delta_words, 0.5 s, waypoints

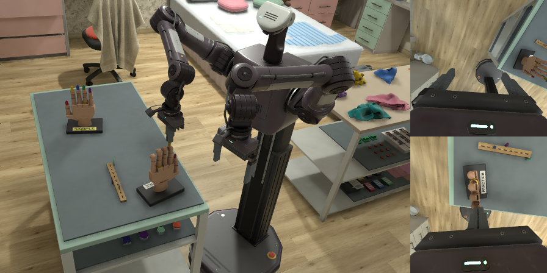R -49 878 1174, 0 100 0, -62 0 79, 1. L 149 712 835, 0 100 0, -70 0 72, 110. Base. Camera 1978, 6 59 81, 99 -10 0

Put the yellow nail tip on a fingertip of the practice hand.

R down 22 near 1 close 1 L right 0 tipaway 0 B499500500
